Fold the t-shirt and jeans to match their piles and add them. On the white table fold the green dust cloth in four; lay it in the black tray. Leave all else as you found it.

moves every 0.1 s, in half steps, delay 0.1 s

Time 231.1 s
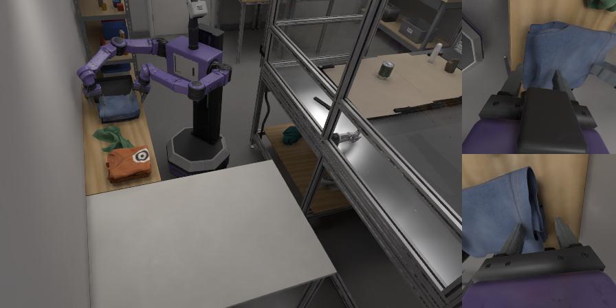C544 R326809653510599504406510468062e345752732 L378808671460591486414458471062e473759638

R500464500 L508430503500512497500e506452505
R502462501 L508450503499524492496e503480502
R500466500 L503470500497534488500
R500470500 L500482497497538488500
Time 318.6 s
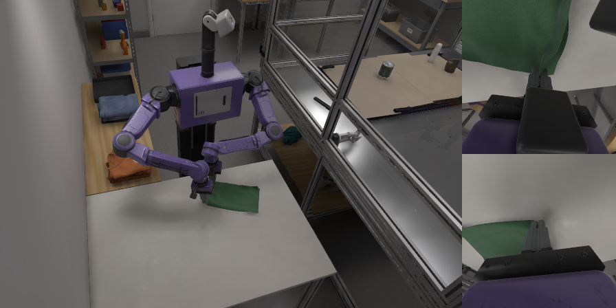C544 R495823497515599497402516515002e407746508 L502825530507600499401507512006e574770568

L486516502
L483508503500500503526
L480500503
L480498503500500500514
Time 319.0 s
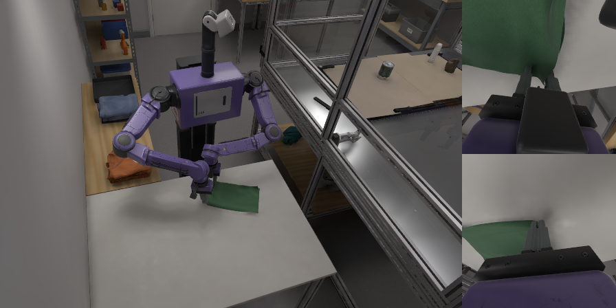C544 R496823497515599497402516515002e407746508 L500827530504600500401504512032e572772569

L480496503
L482494502
L486494502
hold
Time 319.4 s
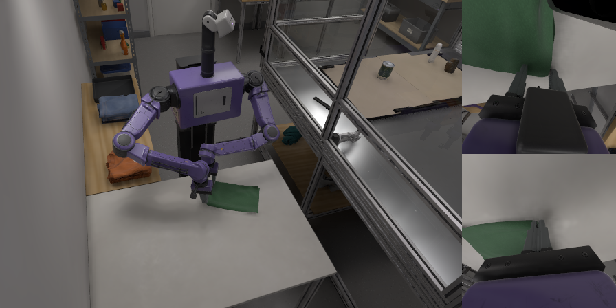C544 R495823497515599497402516515002e407746508 L497827531504600500401504512046e570771567

hold
L500500500
hold
L503500500500500500492
L511498498500500503500
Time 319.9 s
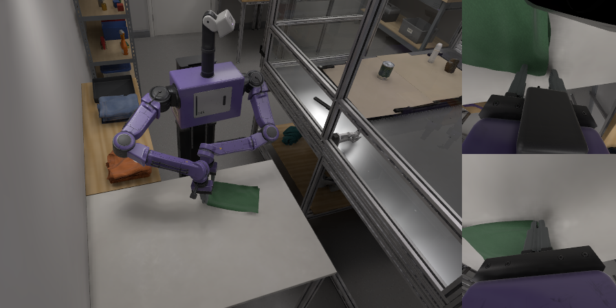C544 R495823497515599497402516515002e407746508 L496826531504600500401504512046e570771567

L521496495499500504496e519506514
L525498496501500506500
L524502498501500506500
L516510499
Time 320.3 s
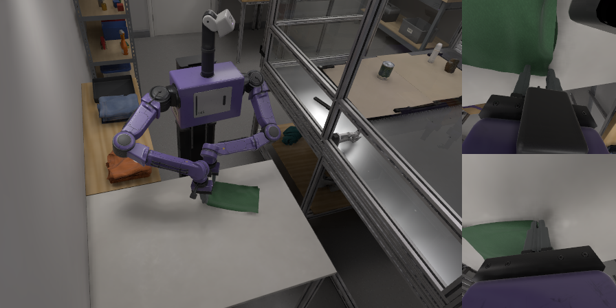C544 R495823497516599497402516515002e407746508 L499826530501600500401501512035e572772569

L508514499
L503516500
L500514500
L500510500
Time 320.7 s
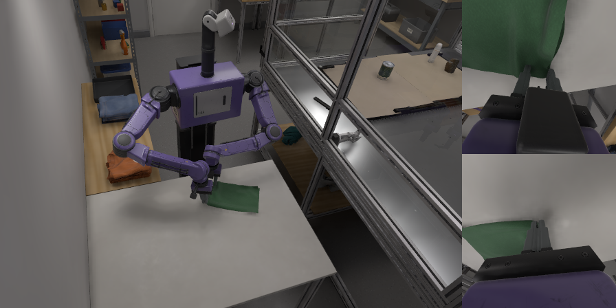C544 R495823497515599497402516515002e407746508 L501828530500600500401500512035e574773571

L500506500
hold
L502504501500500500494
hold
L504504501500500500494
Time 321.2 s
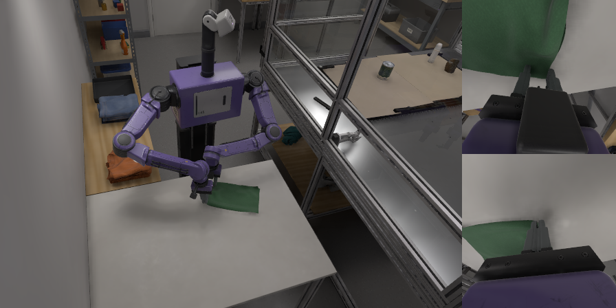C544 R495823497515599497402516515002e407746508 L501829530500600500401500512030e574773571

L507504500
L508504499500500500495
L510504500
L510504500500500500494
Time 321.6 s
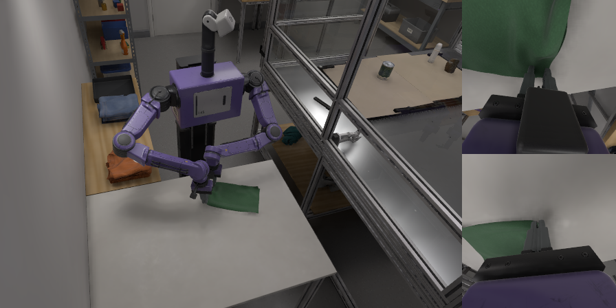C544 R495823497516599497402516515002e407746508 L501829530500600500401500512020e575773571

L510504500e505506506
L508504499e504508508
L507504500
hold
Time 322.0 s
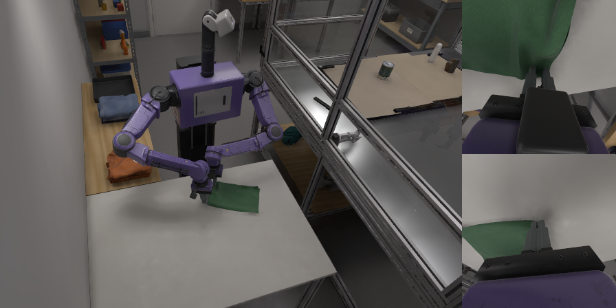C544 R495823497516599497402516515002e407746508 L503829530500600500401500512015e576773572

hold
hold
L504504501500500500495
L506502499500500500493
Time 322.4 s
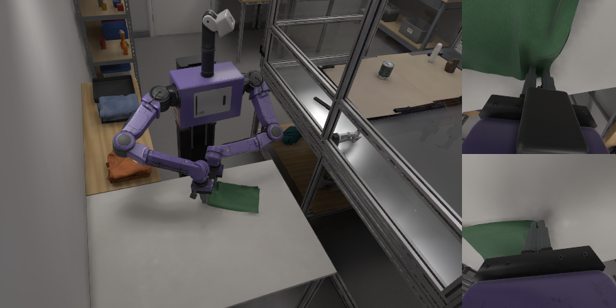C544 R495823497516599497402516515002e407746508 L503829530500600500401500512013e576773572

L507502500
L508502499501500498495
L510502500
hold
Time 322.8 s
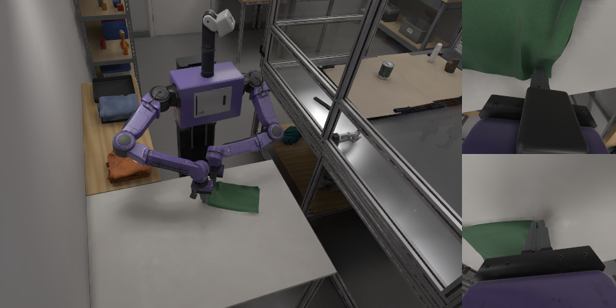C544 R495823497515599497402516515002e407746508 L504829529500600500401500512000e577773572

L507502500500500500500
L504500501
hold
hold
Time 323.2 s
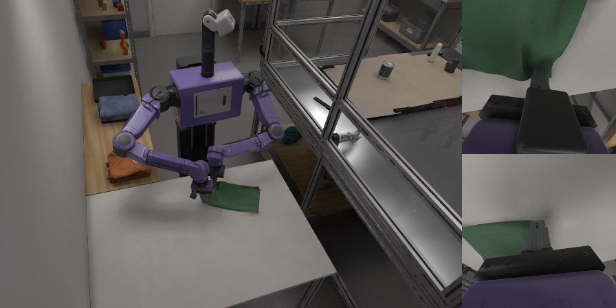C544 R495823497515599497402516515002e407746508 L505829529500600500401500512000e577773572

L500498500
hold
hold
hold
hold
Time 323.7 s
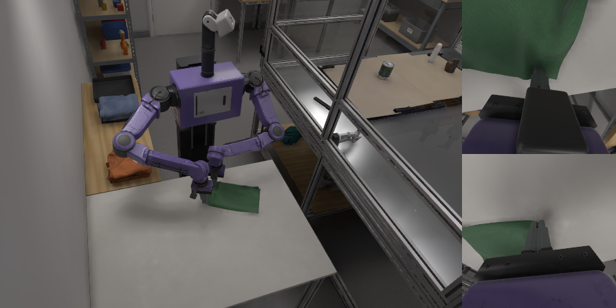C544 R495823497515599497402516515002e407746508 L505829529500600500401500512000e577773572

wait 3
L503492500
L506484499
L508474499
L508470499e510490497
L508472499
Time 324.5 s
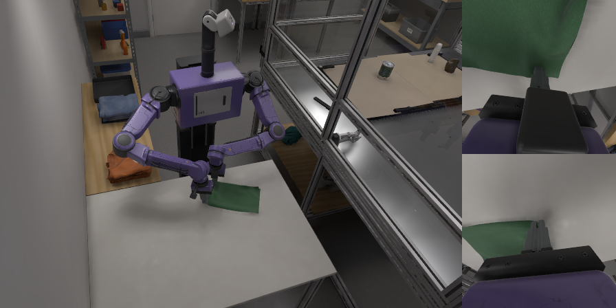C544 R495823497515599497402516515002e407746508 L506826529500600500401500512000e579771572

L508476499
L506484499
hold
hold
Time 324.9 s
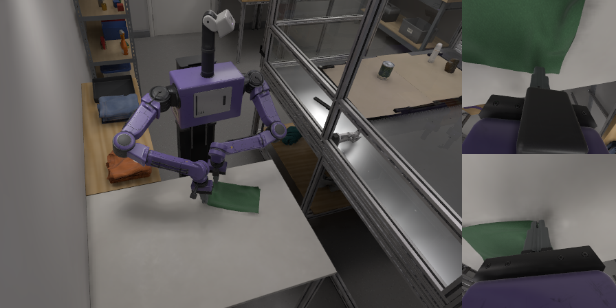C544 R495823497515599497402516515002e407746508 L507822529500600500401500512000e580770571

hold
L496504499501500498530
L488508499500500497540
L476514502499500494540
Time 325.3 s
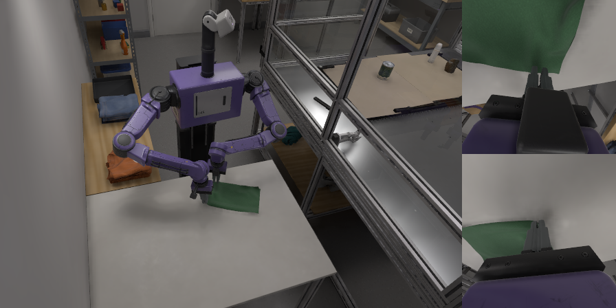C544 R496823497515599497402516515002e407746508 L507822529501600500401501512038e579770571

L468516504499500494524
L468518504e469510492
L476520502
L486522502
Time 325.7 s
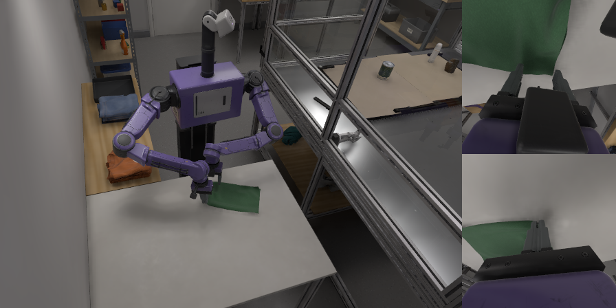C544 R495823497516599497402516515002e407746508 L502825529503600500401503512062e575770569

L494522501
L500520500
L500516500
L500510500
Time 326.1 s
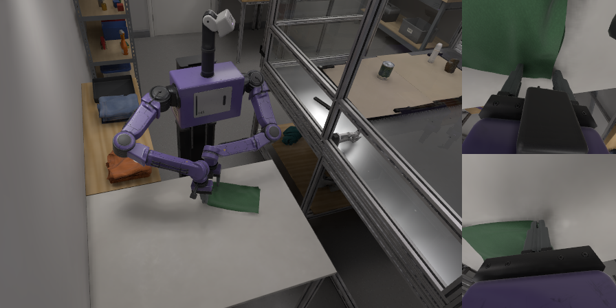C544 R495823497515599497402516515002e407746508 L501829529503600500401503512062e573772569

L500506500
L502506501
hold
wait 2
L504506501500500497492
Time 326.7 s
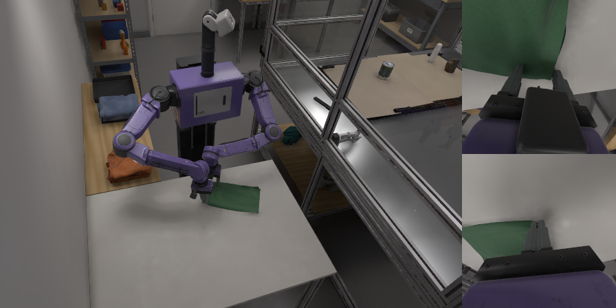C544 R495823497515599497402516515002e407746508 L501829529503600500401503512062e573772570

L507506500500500497490
L510506500500500497490
L513506499500500497490
L516506499
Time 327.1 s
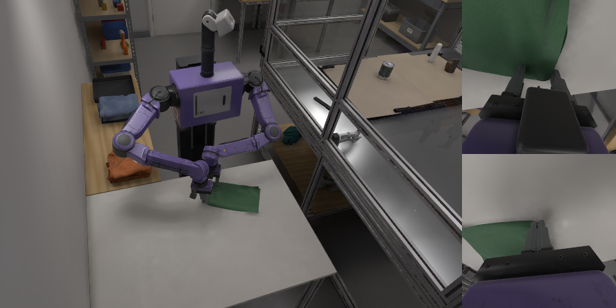C544 R495823497516599497402516515002e407746508 L501829530503600499401503512054e573772570

L517506497500500497490e504504505
L514506498500500497492e502506504
L513506499501500496490
L511506498
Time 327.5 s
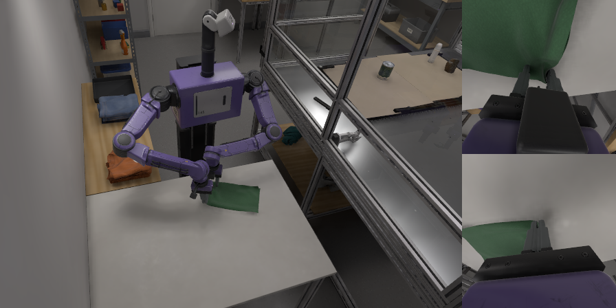C544 R495823497515599497402516515002e407746508 L503829529504600499401504511031e574772570

L511506498
L511506498500500497500
hold
hold
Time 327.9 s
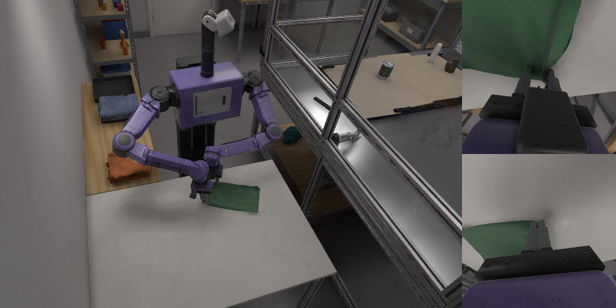C544 R495823497516599497402516515002e407746508 L504829529505600499401505512032e575772570

hold
L506502499499500492497
L504500498498500489491
L503500500498500486500
L500500500498500489494
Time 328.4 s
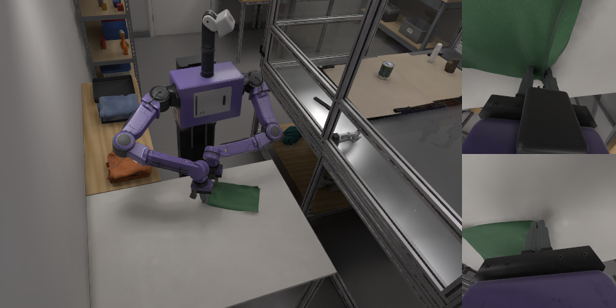C544 R495823497516599497402516515002e407746508 L504829529508600499401508512023e573771569

L500500500499500492500
L497500500499500494494
L496498502
L494498501500500497495
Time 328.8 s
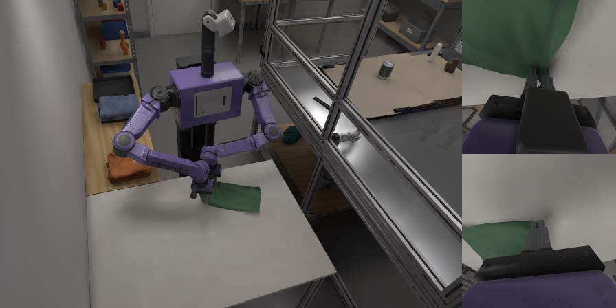C544 R495823497515599497402516515002e407746508 L504829529513599498401513511013e572770568

L494498501
L493502500501500498497
L493500500
L494502501
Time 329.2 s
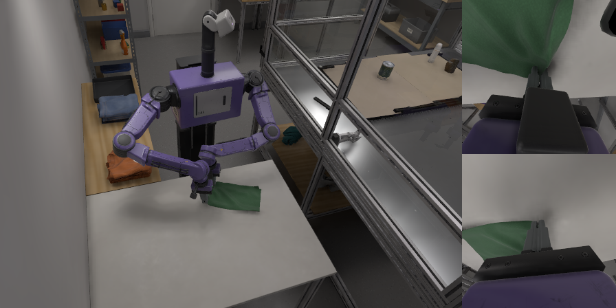C544 R496823497515599497402516515002e407746508 L503828529514599498402514511006e570769566

L496504502
Le498510506
hold
hold
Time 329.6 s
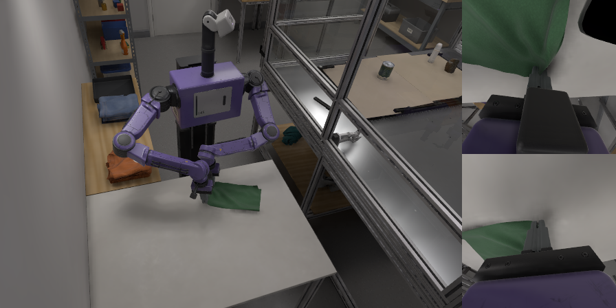C544 R495823497515599497402516515002e407746508 L502828529514599498402515511005e570769566

L497506500500500503490
hold
hold
L499504502
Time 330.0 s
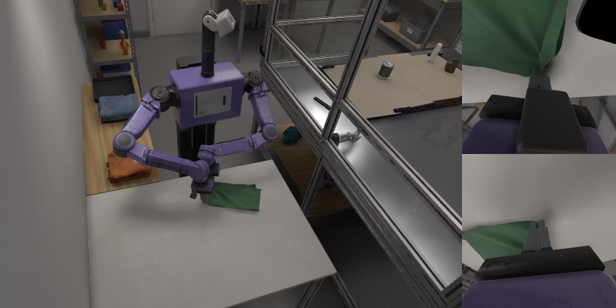C544 R495823497515599497402516515002e407746508 L502828529514599498402514512003e570770567

L499504502500500500500
hold
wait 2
L504496501
L507488500
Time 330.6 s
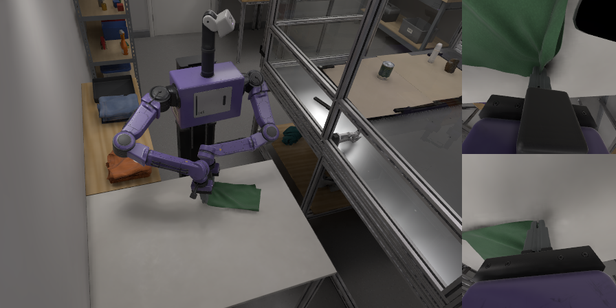C544 R495823497515599497402516515002e407746508 L502828529514599498402514512003e570770567

L511480498
L511474498
L514472498
L511474498e511490498
